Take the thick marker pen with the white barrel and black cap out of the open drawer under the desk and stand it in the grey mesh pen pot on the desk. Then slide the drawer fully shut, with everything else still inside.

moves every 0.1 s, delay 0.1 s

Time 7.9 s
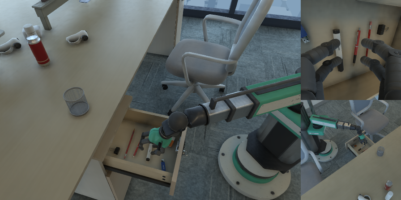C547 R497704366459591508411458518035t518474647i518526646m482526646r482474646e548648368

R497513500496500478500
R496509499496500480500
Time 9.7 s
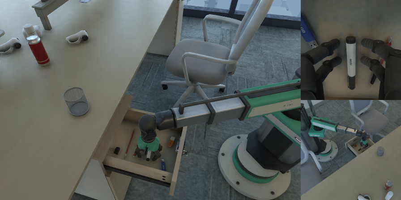C547 R497720366500600500402500520035t518474647i518526646m482526646r482474646e522659372

hold
hold
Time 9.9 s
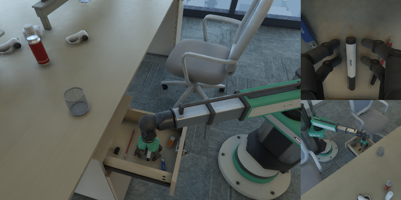C547 R497720366500600500402500520035t518474647i518526646m482526646r482474646e521659372

hold
Rt500508500i500493501m500493501r500507501
Rt500513500i500489501m500489501r500511501
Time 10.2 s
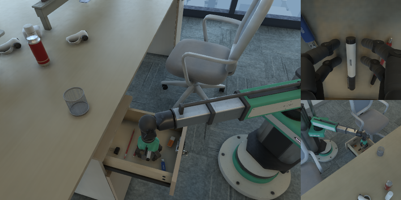C547 R497720366500600500402500520035t518474647i518526646m482526646r482474646e521659372

Rt500512500i500488500m500488500r500512500
Rt500506499i500494499m500494499r500506499
